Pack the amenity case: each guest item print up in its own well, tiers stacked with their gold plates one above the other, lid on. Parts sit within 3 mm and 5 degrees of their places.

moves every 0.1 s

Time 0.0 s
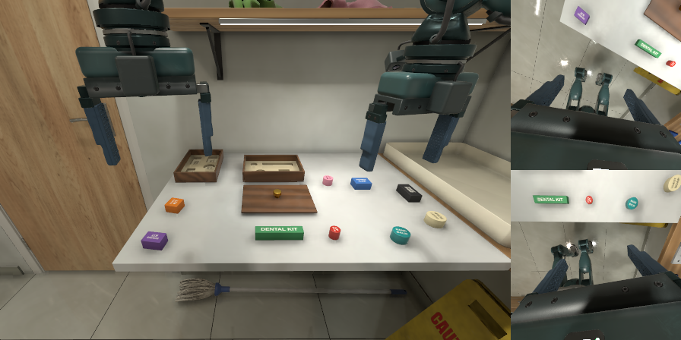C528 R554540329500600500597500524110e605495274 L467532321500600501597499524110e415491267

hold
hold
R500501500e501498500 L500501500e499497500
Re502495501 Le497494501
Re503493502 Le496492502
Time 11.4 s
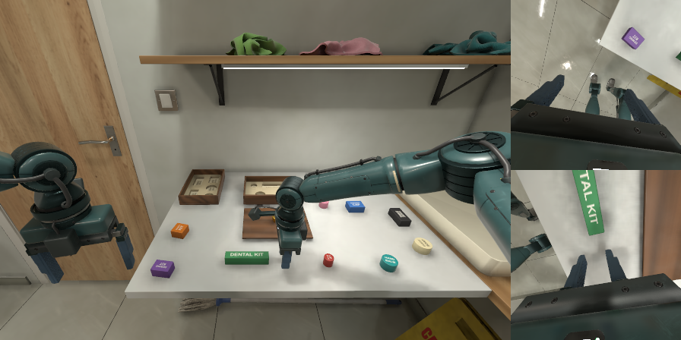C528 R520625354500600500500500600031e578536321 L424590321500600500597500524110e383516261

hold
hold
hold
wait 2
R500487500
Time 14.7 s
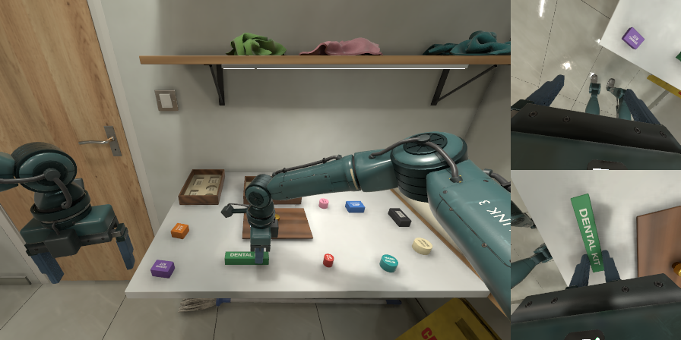C528 R503625357500600501501499600024e562538324 L424590321500600500597500524110e383516261

hold
hold
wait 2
R500488500
R500473500
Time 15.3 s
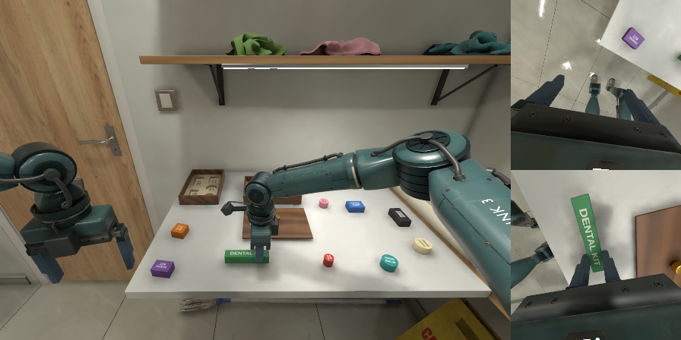C528 R503622356500600501501499600023e563537324 L424590321500600500597500524110e383516261

R500459500
R500454499e507476494
R500462500e503479495
R500475500
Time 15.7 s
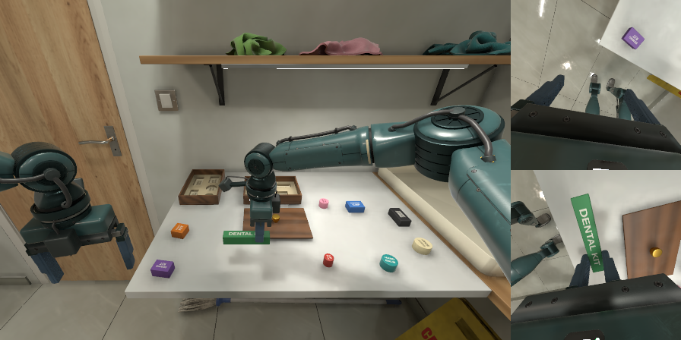C528 R503605357500600501501499600023e565528322 L424590321500600500597500524110e383516261

R501488500
hold
R500500500
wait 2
B505502500
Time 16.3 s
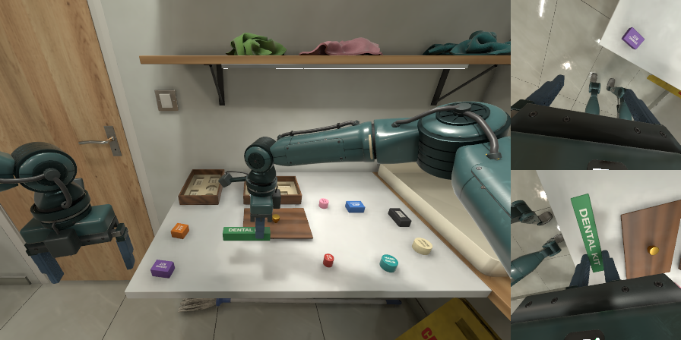C528 R503603357500600501501499600023e566527322 L424590321500600500597500524110e383516261

B514506499
B524511498
B533515498
B541518498
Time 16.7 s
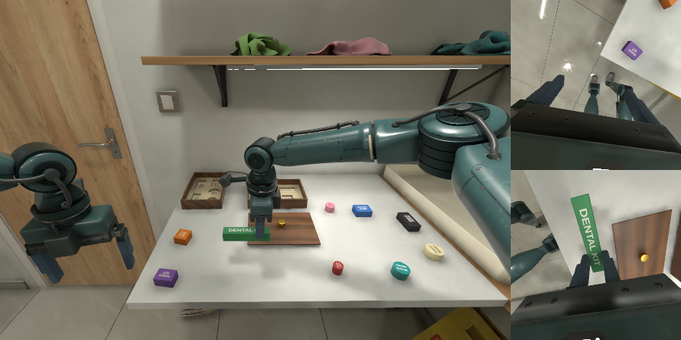C528 R503603357500600501501499600023e566527322 L424590321500600501597500524110e383516261

B547521497
B553524496
B557526496
B560527496
